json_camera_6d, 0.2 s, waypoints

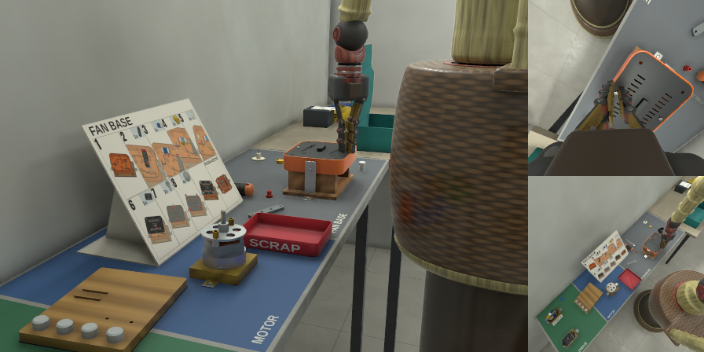R 213 -80 1381, 0 96 27, -97 7 -24, 7. Base. Camera 414, 0 -96 -27
{"arm": {"position": [0.213, -0.080, 1.381], "rotation": [0.252, 0.259, -0.933, -0.968, 0.069, -0.243], "gripper": 0.007}, "base": [0.000, 0.000, 0.000]}

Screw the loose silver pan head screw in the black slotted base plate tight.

{"arm": {"position": [0.213, -0.079, 1.381], "rotation": [0.224, 0.260, -0.939, -0.975, 0.061, -0.215], "gripper": 0.000}, "base": [0.000, 0.000, 0.000]}
